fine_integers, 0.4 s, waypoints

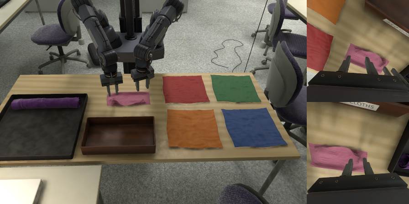R 552 -82 80, 1 -1 -100, 26 -96 1, 30. L 563 80 126, -8 -2 -100, 37 -93 -1, 44. Base. Camera 1567 88 927, -74 4 -67, 4 100 1
55190,-8214,7976,31021,4186,190,3001,56294,7980,12639,30739,5975,-1224,4420,0,0,0

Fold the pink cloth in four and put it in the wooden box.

56202,-8522,7216,31424,43,60,2551,57615,7489,13193,31427,85,-1650,3960,-13,-12,1
